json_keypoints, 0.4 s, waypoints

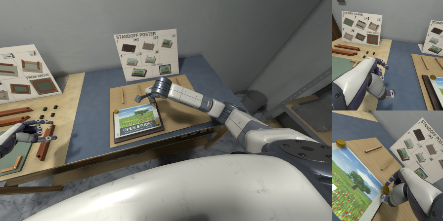R 533 -42 68, 0 0 -100, 96 28 0, 17, tips 16 24 125, 16 66 126, 6 45 69, -10 42 62, -21 41 56. L 428 401 150, 28 -58 -77, -90 -44 0, 38, tips 11 -9 124, 21 -88 125, 5 -36 72, -9 -34 63, -20 -35 59. Base. Head -15 56. Camera 119 -18 584, 54 -14 -83, -26 -97 0
{"right": {"points": [533.3, -42.4, 188.5, 515.4, -47.3, 68.5, 550.7, -37.0, 68.4], "thumb": [15.8, 23.8, 124.7], "index": [15.9, 66.0, 126.0], "middle": [6.3, 45.2, 69.1], "ring": [-9.9, 41.5, 62.0], "little": [-21.2, 40.5, 55.6]}, "left": {"points": [393.6, 470.3, 241.9, 401.8, 388.4, 150.0, 453.6, 413.8, 150.0], "thumb": [11.2, -9.3, 124.0], "index": [21.3, -88.0, 125.0], "middle": [5.3, -35.8, 72.0], "ring": [-9.0, -34.4, 63.0], "little": [-20.3, -35.1, 58.7]}, "base": [0.0, 0.0, 0.000], "head": [-0.262, 0.979]}

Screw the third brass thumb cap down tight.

{"right": {"points": [533.6, -42.4, 188.9, 520.9, -45.8, 69.0, 545.7, -38.6, 68.9], "thumb": [0.2, 32.5, 124.7], "index": [30.8, 58.6, 125.9], "middle": [6.3, 45.1, 67.2], "ring": [-10.1, 41.5, 60.8], "little": [-21.2, 40.6, 55.2]}, "left": {"points": [394.6, 469.6, 241.6, 402.2, 387.7, 149.7, 453.7, 412.7, 149.5], "thumb": [11.4, -9.3, 123.5], "index": [21.0, -87.6, 125.7], "middle": [5.4, -35.6, 72.4], "ring": [-9.1, -33.9, 63.8], "little": [-19.7, -35.2, 58.6]}, "base": [0.0, 0.5, 0.000]}
